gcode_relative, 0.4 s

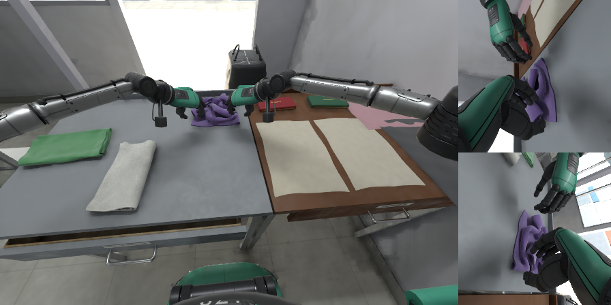R 658 -97 876, 43 -4 -90, 29 95 9, 36, tips 15 22 124, 21 73 126, 4 72 125, -12 73 122, -28 75 109. L 655 84 877, 43 5 -90, -25 97 -6, 36, tips 15 -22 124, 21 -72 125, 4 -72 125, -12 -73 122, -27 -75 110. Base. Head -5 42. Camera 148 -7 1265, 63 -6 -78, -9 -100 1

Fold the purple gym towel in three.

T1 G91 G1 X14.4 Y-1.1 Z-24.9 A-5.1 B-6.8 C10.7 S36.0
T2 G91 G1 X13.9 Y-1.6 Z-24.0 A5.2 B-6.9 C-11.4 S35.8
